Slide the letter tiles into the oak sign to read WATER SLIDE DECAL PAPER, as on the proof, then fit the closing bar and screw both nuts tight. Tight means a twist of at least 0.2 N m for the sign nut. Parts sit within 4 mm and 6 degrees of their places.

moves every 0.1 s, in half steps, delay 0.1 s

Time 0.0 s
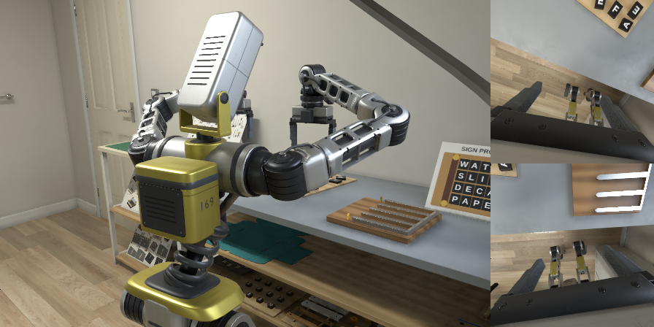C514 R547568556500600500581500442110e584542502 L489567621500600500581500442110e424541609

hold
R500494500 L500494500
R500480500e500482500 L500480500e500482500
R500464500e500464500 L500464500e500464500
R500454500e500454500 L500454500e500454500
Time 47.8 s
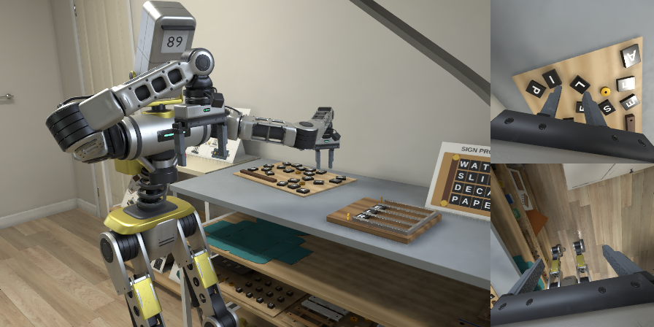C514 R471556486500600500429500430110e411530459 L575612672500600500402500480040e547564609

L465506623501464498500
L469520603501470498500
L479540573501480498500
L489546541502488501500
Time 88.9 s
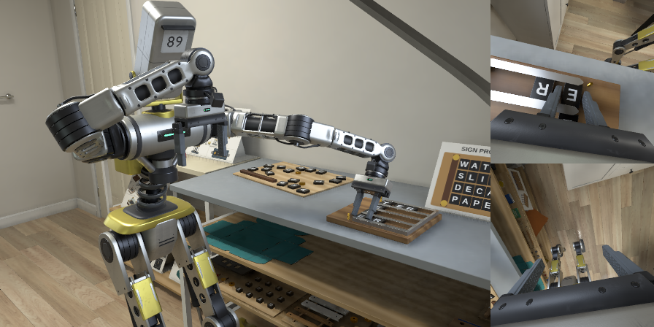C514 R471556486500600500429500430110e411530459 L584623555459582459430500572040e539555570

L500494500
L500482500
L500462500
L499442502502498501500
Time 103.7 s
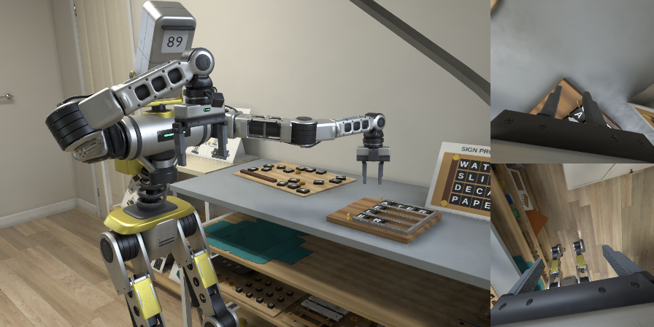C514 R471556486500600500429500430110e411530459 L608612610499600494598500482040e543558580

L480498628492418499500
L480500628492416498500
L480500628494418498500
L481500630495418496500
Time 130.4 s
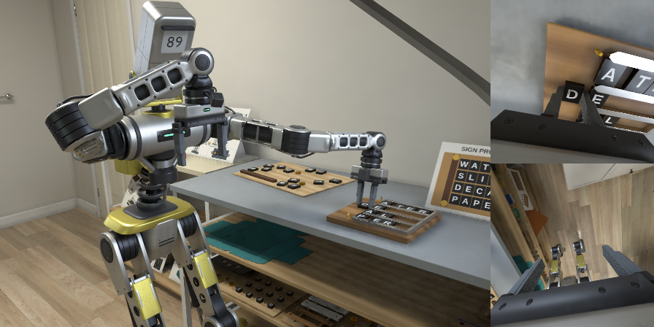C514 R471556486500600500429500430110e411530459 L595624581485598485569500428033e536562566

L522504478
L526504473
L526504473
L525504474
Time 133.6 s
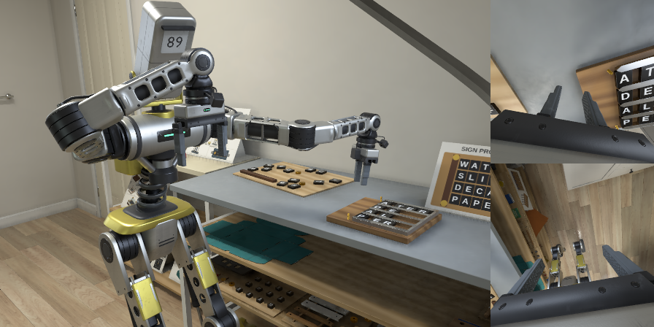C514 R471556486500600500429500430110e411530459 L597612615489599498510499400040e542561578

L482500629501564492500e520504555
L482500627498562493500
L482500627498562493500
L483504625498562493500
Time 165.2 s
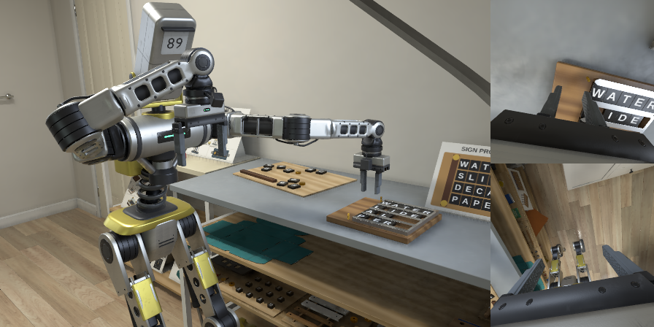C514 R471556486500600500429500430110e411530459 L602613594500600500573500431040e536551565

L452492571500454500500
L439500592500442500500
L431500604499436502500e504492508
L427500609499432502500e511490518
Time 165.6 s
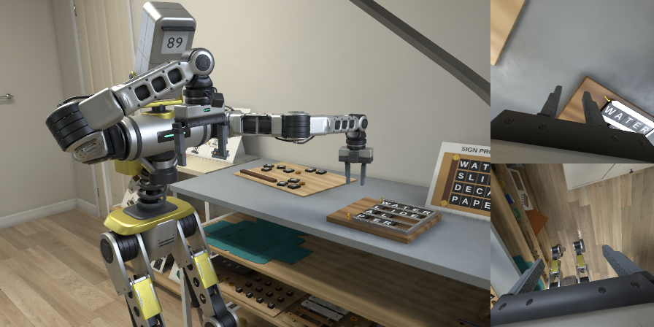C514 R471556486500600500429500430110e411530459 L589612613500600500594499465040e536550565

L428500607500432500500e518496529
L426502606500432500500e520498536
L428500607501432503500
L428500607501432503500
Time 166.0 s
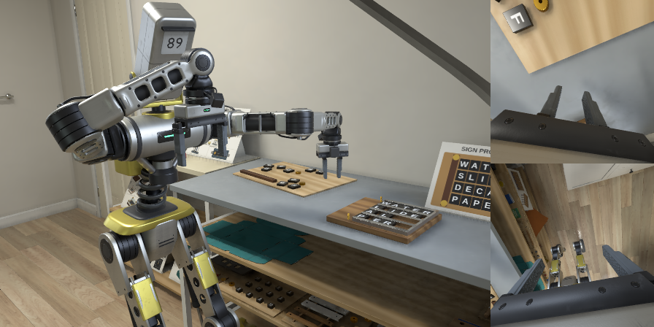C514 R471557486500600500428500430110e411530459 L576612633501600499600499509040e539549570

L427500609500434500500
L425502608500434500500
L428502607500434500500
L431506602502436501500
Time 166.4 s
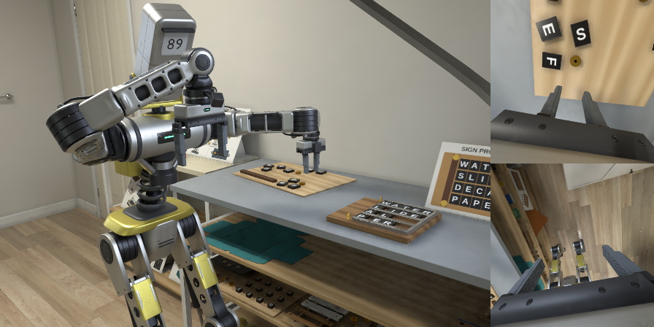C514 R471556486500600500429500430110e411530459 L558612659501600499579500561040e546550589

L436514593502440501500
L453532569500456500500e509508570
L471546543500472500500e506508548
L488542519
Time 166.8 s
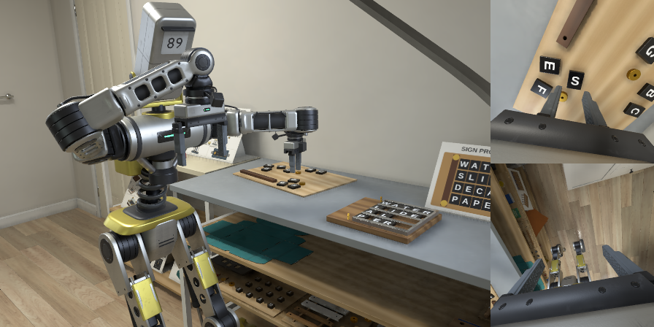C514 R471556486500600500429500430110e411530459 L548617674501600499555500583040e548552601

L496528505
L500512500500500500500
hold
hold
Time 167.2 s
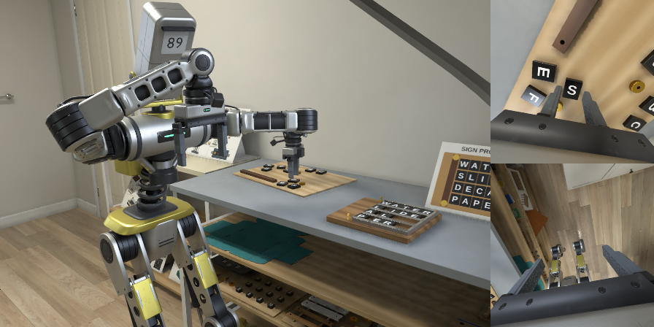C514 R471556486500600500429500430110e411530459 L547622675500600500552500585040e548553605

hold
L501510498
L501520498502500501500
L501526498
L500522500
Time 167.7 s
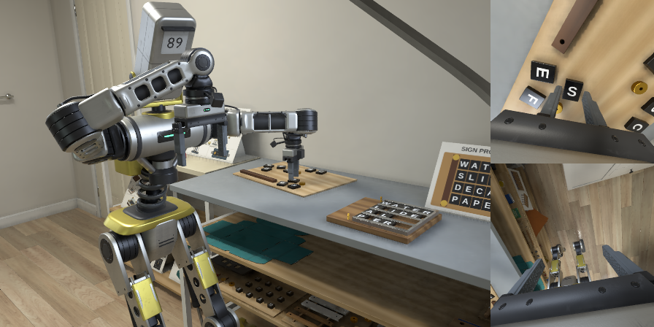C514 R471556486500600500429500430110e411530459 L547625675500600500552500585040e548555605

L500514500
hold
hold
L500500500
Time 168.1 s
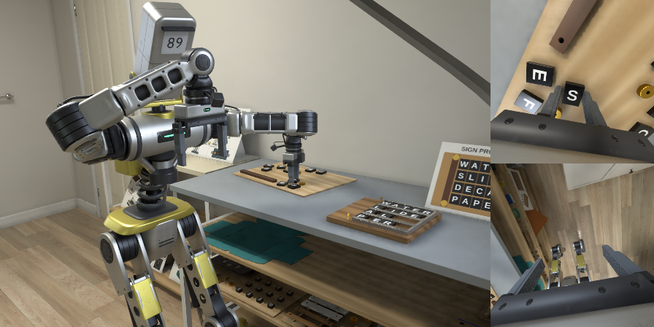C514 R471556486500600500429500430110e411530459 L547628675500600500552500585040e548555605

L500500500500500500485
hold
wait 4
L500498500
L500486500
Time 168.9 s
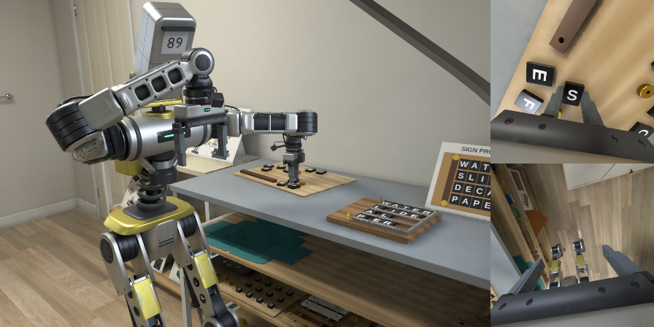C514 R471556486500600500429500430110e411530459 L547628675500600500552500585033e548555605

L500470500
L500444500
L501426498499502502500
L506438487500508500500
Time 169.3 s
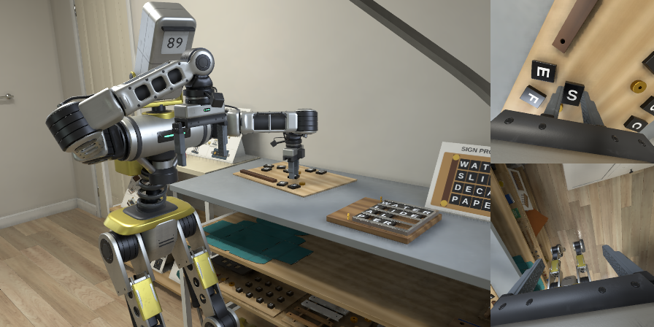C514 R471556486500600500429500430110e411530459 L547621675500600501552499585033e548553604

L516466469500518500500
L532486439500534500500
L546496408499550502500
L557500388499562502500
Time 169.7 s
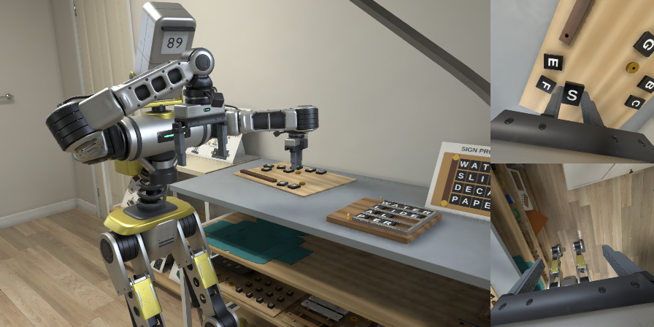C514 R471556486500600500429500430110e411530459 L552612666500600501568499574033e547550591

L561502381498568499500
L562502379498568499500
L562500379500566500500
L562500379500568500500
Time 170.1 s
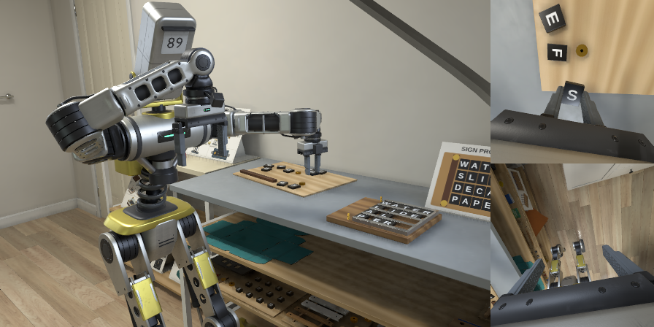C514 R471556486500600500429500430110e411530459 L564612643500600500592500538033e541550575

L562500379498568499500e459492437
L561500381497568501500e465490451
L564498380500568500500
L564500380500566500500
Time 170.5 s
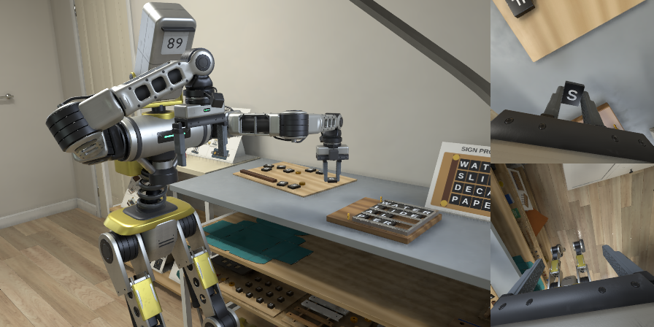C514 R471556486500600500429500430110e411530459 L579612614500600500598500482033e531549558

L561504381498566499500
L556512390498562499500
L550520403498554499500e494512494
L534530433500538500500e500510500
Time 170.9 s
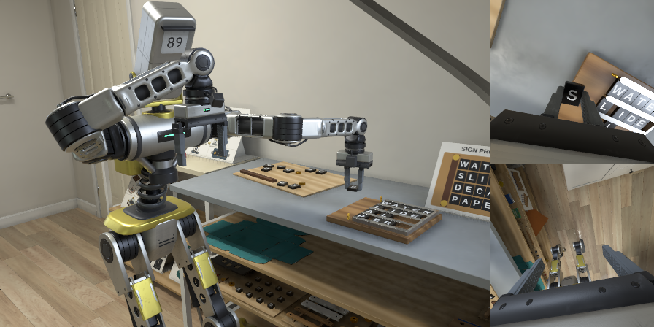C514 R471556486500600500429500430110e411530459 L590613592499600500582501443033e528551555

L519532466500520500500
L507522490
hold
L500500500499500497500
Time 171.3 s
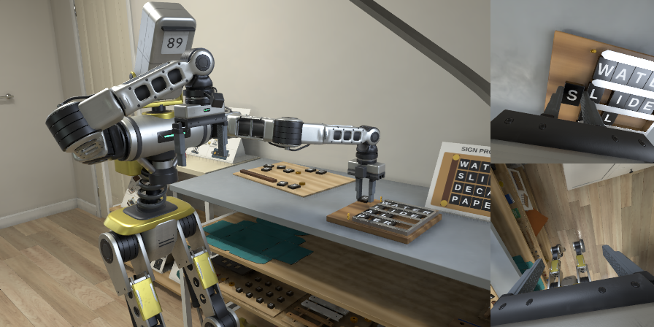C514 R471556486500600500429500430110e411530459 L595619582499600500570501428033e529554556

hold
L500500500500500500500
hold
hold
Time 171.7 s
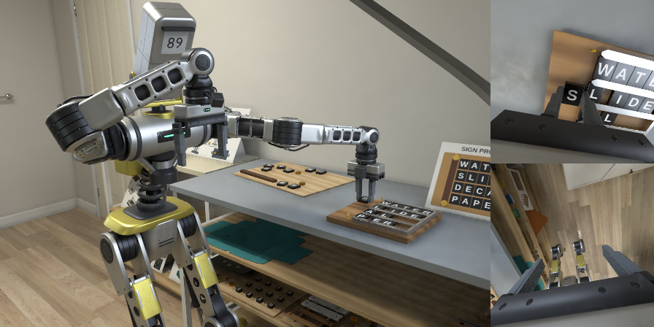C514 R471556486500600500429500430110e411530459 L595619582500600500569500428033e528554555

L501506503
L501516504
L499524502
L500528500
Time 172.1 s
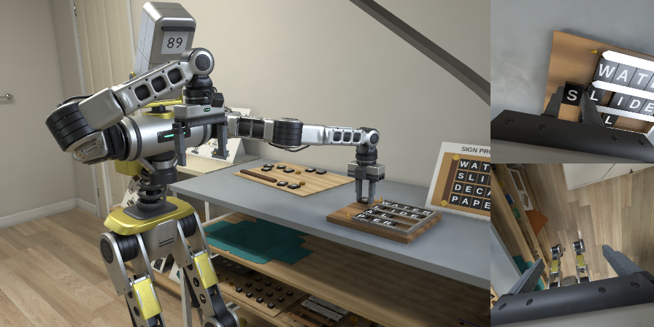C514 R471556486500600500429500430110e411530459 L595621583500600500570500428033e529555556

L503518497
L506508494
L513504485
L519502481
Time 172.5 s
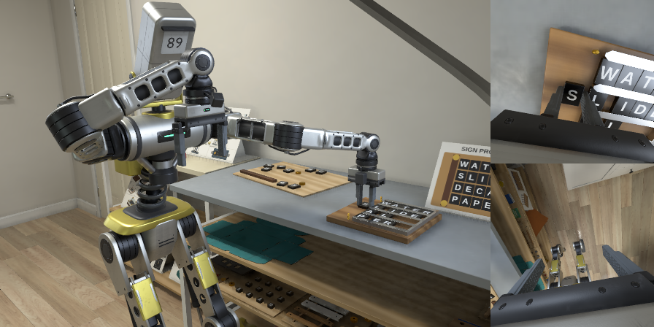C514 R471556486500600500429500430110e411530459 L596624582500600500570500428033e529557556

L523502476
L520502477
L514502483
L509504490
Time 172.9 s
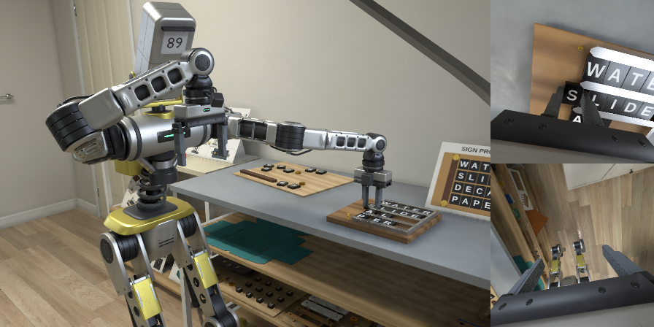C514 R471556486500600500429500430110e411530459 L600624577500600500570500428033e531558559

hold
hold
hold
L500500500
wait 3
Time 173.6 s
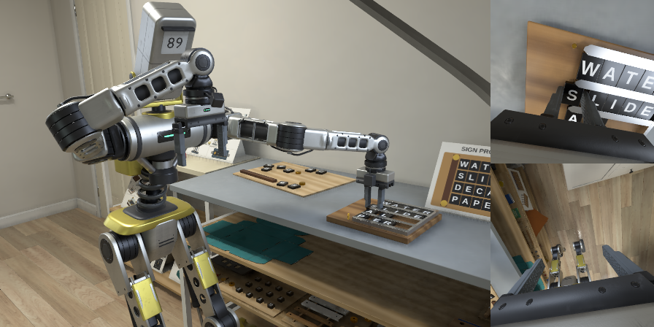C514 R471556486500600500429500430110e411530459 L601624576500600500570500428033e532558559

L500502500500500500514
L500502500500500500507
hold
hold
L500490500
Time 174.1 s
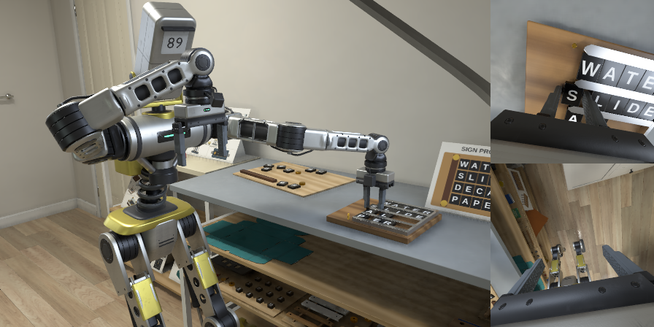C514 R471556486500600500429500430110e411530459 L601624576500600500570500428040e532558559

L502470501
L499460502
L488474511
L475490526
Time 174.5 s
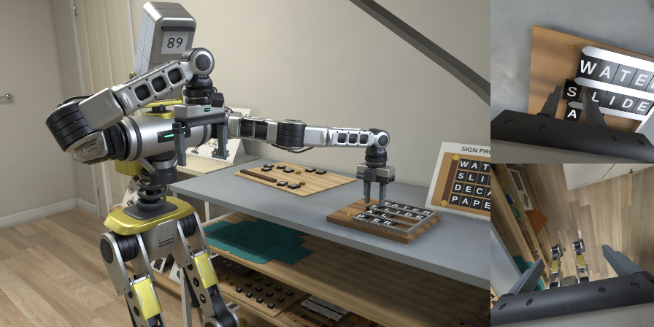C514 R471556486500600500429500430110e411530459 L601619576500600500570500428040e531556559

L456500547
L450508551
L469522532e492502491
L490530511
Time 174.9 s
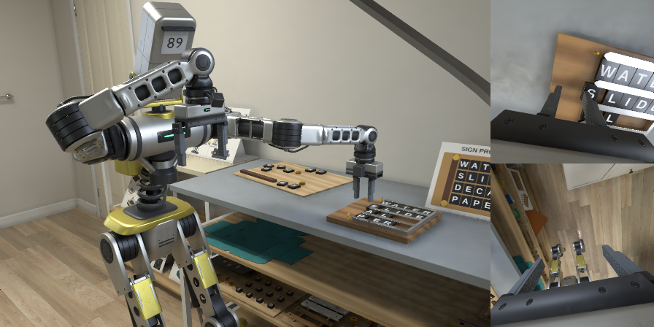C514 R471556486500600500429500430110e411530459 L593619585500600500570500428040e528555555

L499526502
L501518498
L504506495
L509502492
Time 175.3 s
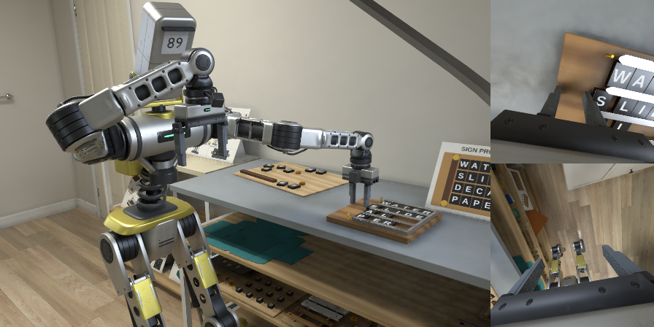C514 R471556486500600500429500430110e411530459 L592624586500600500570500428040e528557555

L516500484
L517500480
L513500485
L508500494
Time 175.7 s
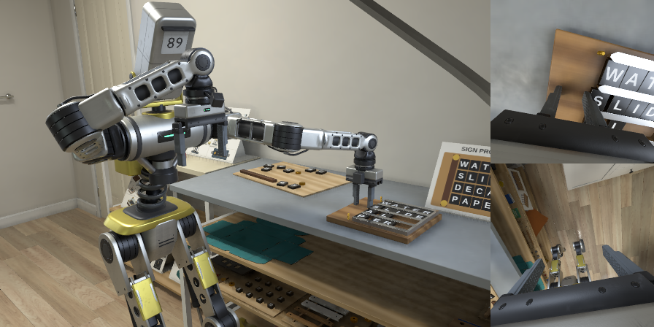C514 R471556486500600500429500430110e411530459 L594624583500600500570500428040e529557556

hold
hold
L501500498
hold
L500500500
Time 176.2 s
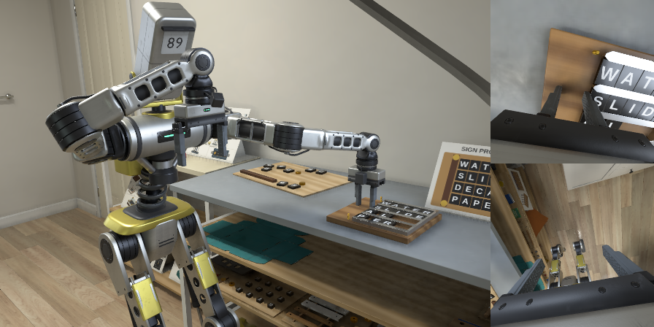C514 R471556486500600500429500430110e411530459 L595624582500600500570500428040e529557556

L496500505
L494488506
L495462503
L498442499
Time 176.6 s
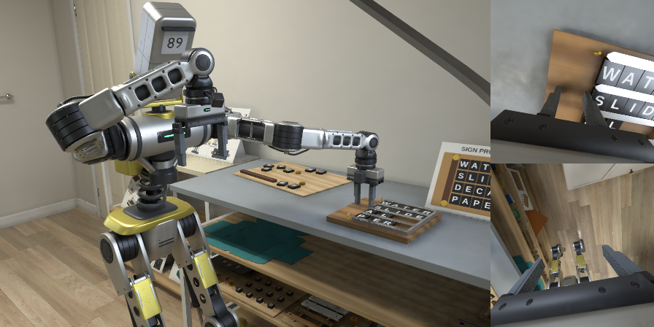C514 R471556486500600500429500430110e411530459 L595621583500600500570500428040e528556555

L500444500
L501460503
L500482500
hold
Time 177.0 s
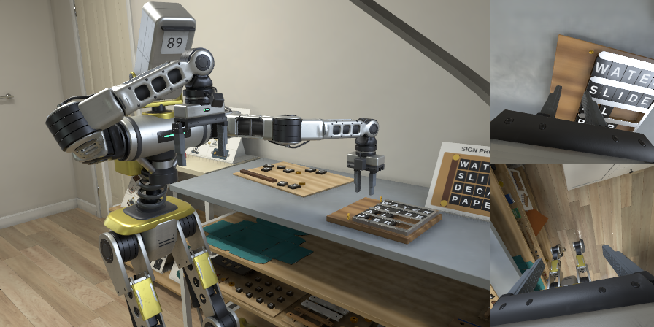C514 R471556486500600500429500430110e411530459 L595612583500600500570500428040e528551555

hold
hold
B497500500
B486500501
B471500501
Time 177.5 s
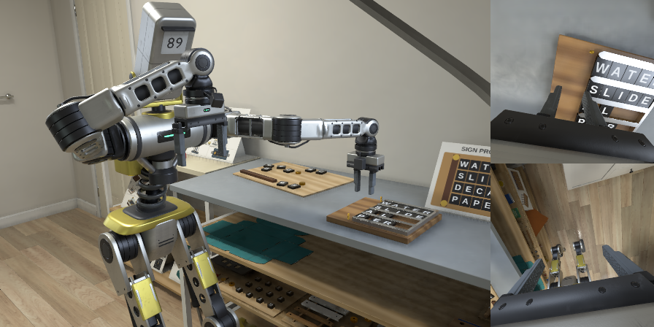C514 R471557487500600500429500430110e410530460 L593612584500600500570500428040e527552557

B460500501
B459500502
B469500502
B485500501
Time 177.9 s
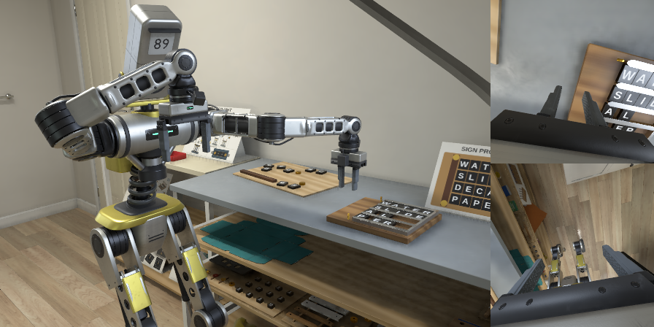C514 R459556500500600500429500430110e399530472 L581612597500600500570500429040e516552569

L503502497
hold
hold
hold
